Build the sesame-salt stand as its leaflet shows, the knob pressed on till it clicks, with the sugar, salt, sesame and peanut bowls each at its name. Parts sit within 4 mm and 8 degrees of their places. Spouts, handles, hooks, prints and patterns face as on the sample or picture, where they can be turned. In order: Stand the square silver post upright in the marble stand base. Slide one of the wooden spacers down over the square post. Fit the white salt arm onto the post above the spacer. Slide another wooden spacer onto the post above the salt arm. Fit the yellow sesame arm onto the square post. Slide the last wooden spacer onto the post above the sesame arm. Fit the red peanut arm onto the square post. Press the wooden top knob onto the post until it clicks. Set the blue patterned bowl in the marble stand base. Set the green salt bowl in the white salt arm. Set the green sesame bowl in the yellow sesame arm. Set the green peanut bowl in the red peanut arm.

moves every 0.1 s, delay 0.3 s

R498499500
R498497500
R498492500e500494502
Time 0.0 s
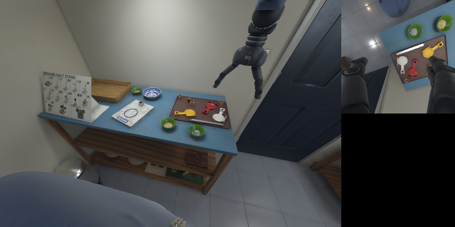C541 R573563369499600500421500561152t500408677i515590678m485590678e619458269 E538541

R498484499e501486502
R498478499e501481502
R498474500e500479501
R498473500e499479501
R498476500e500480501
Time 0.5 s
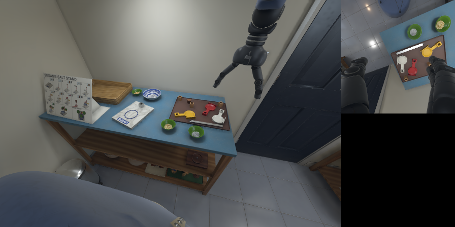C541 R573563369499600500421500561152t500408677i515590678m485590678e619459269 E538541

R499477500e500481502
R499478500e500481502
R498479499e501481502
R498479499e501481502
R498478500e500481502
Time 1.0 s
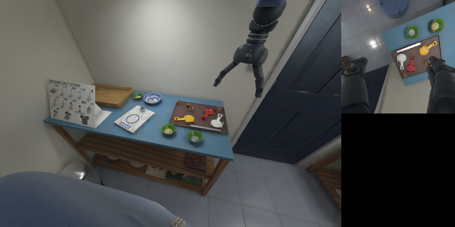C541 R573561369499600500421500561152t500408677i515590678m485590678e619459269 E538541

R498480500e500482502
R498480500e501482502
R498483499e502483503
R498489499e503488503
hold
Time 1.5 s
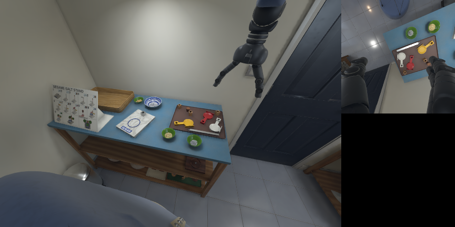C541 R573561369499600500421500561152t500408677i515590678m485590678e619459269 E538541

hold
hold
hold
R498498500
B500502502
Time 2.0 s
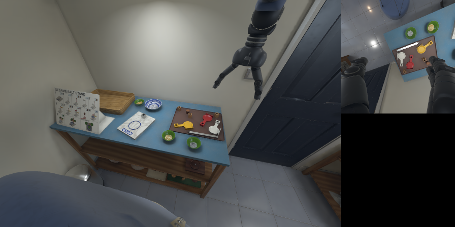C541 R573563369499600500421500561152t500408677i515590678m485590678e619458269 E538541

B499508510
B498519522
B497530535
B496540547
B494548557
B493555565
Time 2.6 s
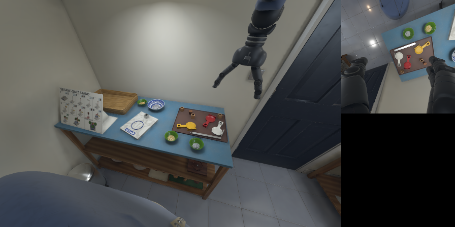C541 R572563370499600500421499562152t500408677i515590678m485590678e617458271 E538541

B492560571
B491562574
B491563576
B491562574
B492558569
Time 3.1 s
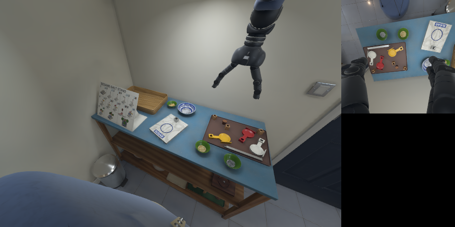C541 R572563369499600500421500561152t500408677i515590678m485590678e618458269 E538541

B493552562
B495545554
B496536543
B497526530
B498515517
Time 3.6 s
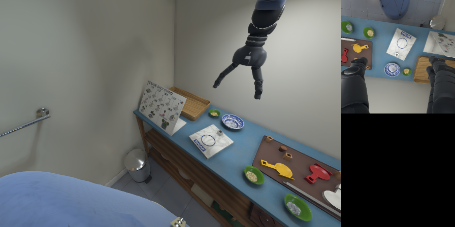C541 R573563369500600499421500561152t500408677i515590678m485590678e620458268 E538541

hold
hold
hold
hold
hold
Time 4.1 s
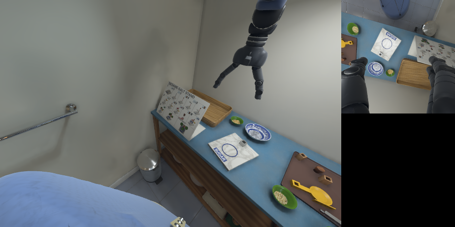C541 R573563369500600499421500561152t500408677i515590678m485590678e621458268 E538541

hold
hold
hold
R499499499 E499500
E486500
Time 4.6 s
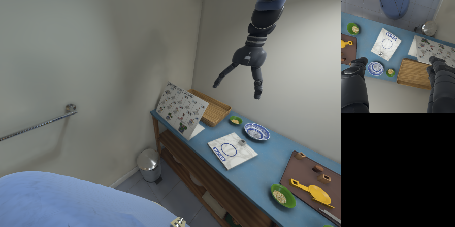C541 R572563369499600500421500561152t500408677i515590678m485590678e619458269 E538541

E459499
E425499
E393498
E371498
E360498
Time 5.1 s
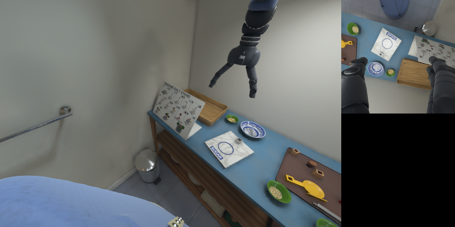C541 R564563373499600500418500557152t500408677i515590678m485590678e617458276 E535541

E364498
E380498
E409499
E445499
hold
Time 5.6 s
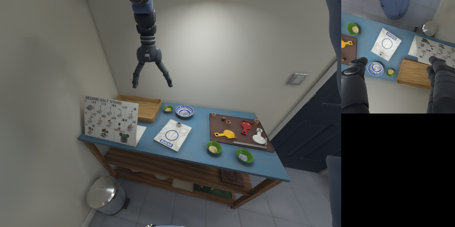C541 R462563384500600499400500495152t500408677i515590678m485590678e563458339 E497540

hold
hold
hold
hold
hold
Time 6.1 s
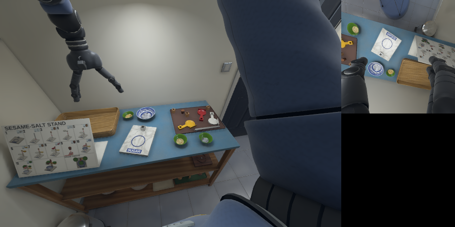C540 R415563365500600499407500463152t500408677i515590678m485590678e525459354 E479540

R503499499500499500500t500504500i500496500m500496500
R509501501500497500500t500512500i500488500m500488500
R521508505499495500500t500512500i500489500m500489500
R532516508499492500500t500510499i500490499m500490499
R543523511498489500500t500507499i500489499m500489499e535509514
R550527513498488499500t500506500i500489500m500489500e541510514
R552529513498487500500t500506500i500488500m500488500e544514514
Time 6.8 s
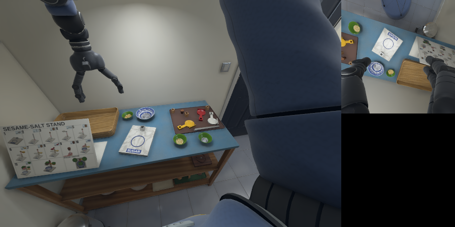C540 R419565366500600499409499459138t500419677i515580679m485580679e529459356 E478540

R553530513498486500500t500507500i500487500m500487500e545516513
R554529514498486499500t500507500i500488500m500488500e544515511
R553528514498487499500t500508500i500488500m500488500e543515509
R553529514498487500500t500508500i500488500m500488500e543516507
R554530514498486500500t500509500i500488500m500488500e543517506
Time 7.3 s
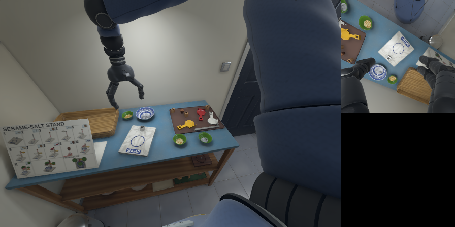C540 R446580373500600495421497439109t500430677i515562678m485562678e552465363 E478540

R554529514498486500500t500510500i500488500m500488500e542518504
R554529514498487500500t500510500i500488500m500488500e541518503
R554529513498487500500t500510500i500488500m500488500e540519502
R553529514498486500500t500511500i500488500m500488500e538519500
R553529513498486500500t500512500i500488500m500488500e536519499
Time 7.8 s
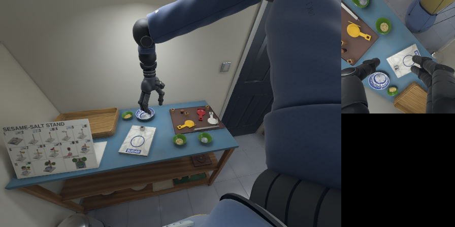C540 R475597382501600491440493421078t500443677i515544678m485544678e576474366 E478540

R551528513498487500500t500512500i500489500m500489500e539526501
R551528513499487501500t500512500i500495500m500495500e544540504
R551529514499487501500t500512500i500496500m500496500e546548504
R553528514498487500500t500513500e540539499
R553529513498487500500t500504499i500495499m500495499e533527494
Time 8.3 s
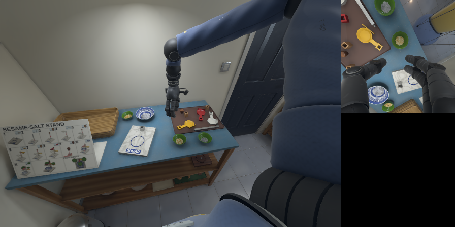C540 R505614390502599487462488408043t500460677i515526678m485526678e598485366 E478540

R552528513498487501500t500502500i500499500m500499500e531521491
R553528514498486501500t500505499i500497499m500497499e531526492
R554529515498486501500t500513496i500492497m500492497e533534492
R554529514498487501500t500501500i500501500m500501500
R550527513499488501500t500498501
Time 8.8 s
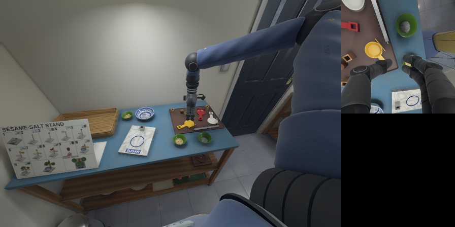C540 R533631398502598483486483402025t500473676i515521678m485521678e620503363 E478540

R544524511499488501500
R535522509499491501500e513521496
R524521506500494500500e510524499
R514519502500496500500
R506514500
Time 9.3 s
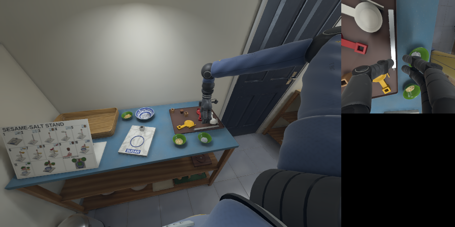C540 R561647406503598479511479403020t500477676i515521677m485521677e634517358 E478540

R501508499
R499504498
hold
hold
hold
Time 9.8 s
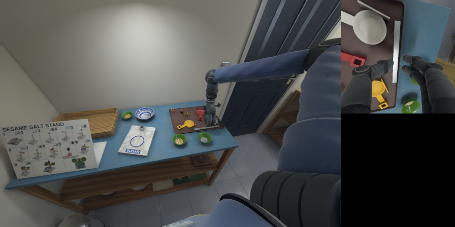C540 R569656408504598478517478404021t500477676i515521678m485521678e637525358 E478540

hold
hold
R498497498
hold
R498497498
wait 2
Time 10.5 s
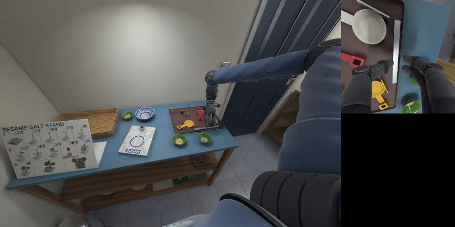C540 R569657408504598479517478404021t500477676i515521678m485521678e637525358 E478540

hold
R499503499
R498508500e500511503
R498512500501500501500e503519502
R499514499e502517502
R500512498
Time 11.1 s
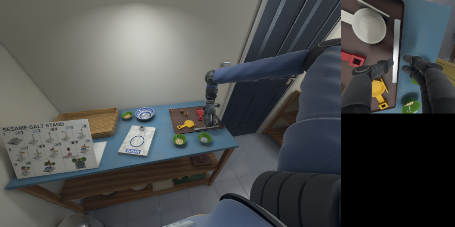C540 R568657408504598479517478404021t500477676i515521678m485521678e637525359 E478540

R499508498
R499505498
R499503498
hold
R500499499
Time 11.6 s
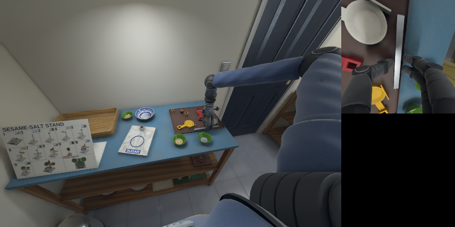C540 R568664408503598479517479404021t500477676i515521678m485521678e637531359 E478540

hold
Rt500499501
hold
R499498499
R499498500t500498501
R499498502
R498498504
R498498506
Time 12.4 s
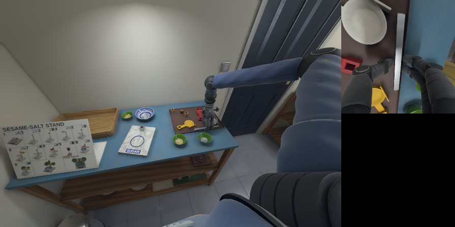C540 R568665408503598480517479404021t500477677i515521678m485521678e637532360 E478540

R498499508
R498499508t500499500
R498498508
R498499506
R498499504
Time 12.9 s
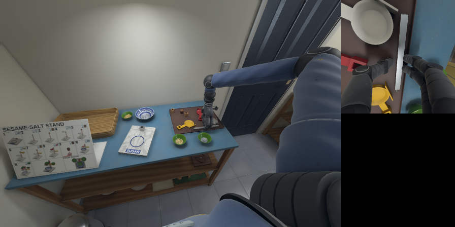C540 R567665412503598479517479404022t500477677i515522678m485522678e635532361 E478540

R499499500501500500500t500500499
R500499496503500500500i500500501
R501500494505500501500
R500501494508500502500e519510486
R500501494509500502500t500500501e522517484
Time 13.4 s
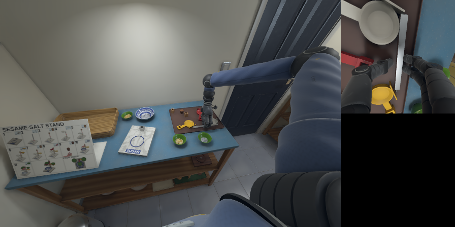C540 R567665414503598480517480404023t500476676i515522678m485521678e633532363 E478540

R500501495509500501500t500500501i500500499
R500501496507500501500
R499501497504500501500
hold
R500500499
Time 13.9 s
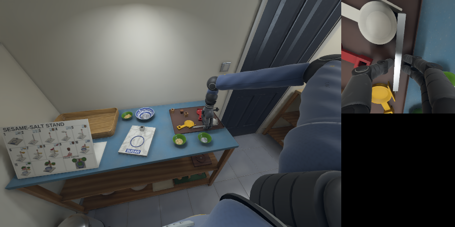C540 R567666413501600495518495402022t500477676i515522678m485521678e643536356 E478540

hold
hold
R500500498500500500500t500504500i500496500m500496500
hold
Rt500505500i500496500m500496500
Rt500501500i500496500m500496500
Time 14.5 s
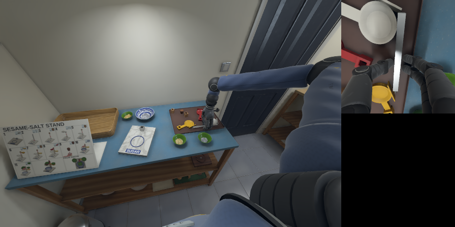C540 R567667413500600497518498402021t500477676i515522678m485521678e645537353 E478540

Rt500499500i500496500m500496500
Rt500501500i500501500m500501500
Rt500511496i500494497m500494497
Rt500521491i500487494m500487494
Rt500527487i500480492m500480492
Rt500525488
Rm500480492
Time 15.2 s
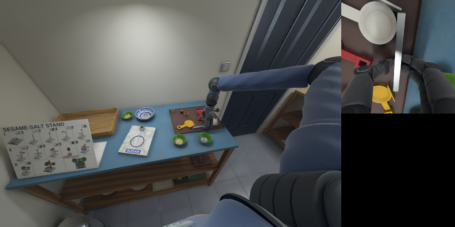C540 R567667413499600498518498402013t500481676i515517678m485516678e646538353 E478540

Ri500481492
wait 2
R500493499
R499486499
R494474498500500502500
R487464497501501504500
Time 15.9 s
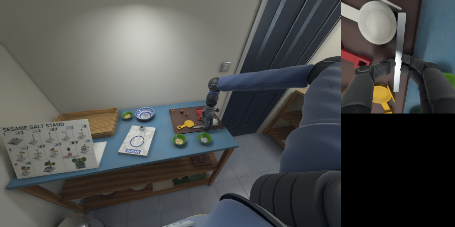C540 R567667412500600497518497402010t500484675i515516677m485516677e645537353 E478540

R473463496501502509500
R458467495501503515500e512500488
R449472494501503519500e512505488
R444474494502504522500e512510487
R443476494502504523500e512512487
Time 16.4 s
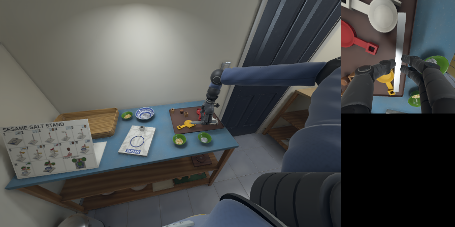C540 R558652411489599499516500401010t500484675i515516677m485516677e649536349 E478540

R442476493501504523500e511512489
R442478493501504523500e509514491
R441480493501504524500e507513493
R440482493501503524500
R440484493500503525500
